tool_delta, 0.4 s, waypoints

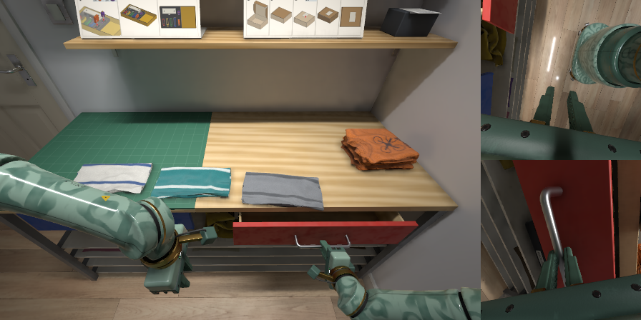R 283 688 305, 0 48 88, 0 -88 48, 12. L -122 494 155, 13 99 -1, 0 -1 -100, 22. Base. Head 0 43. Camera 1369, 0 68 73, 100 0 0

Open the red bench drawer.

R500496487499500501488 L500501500500500500500 E500500
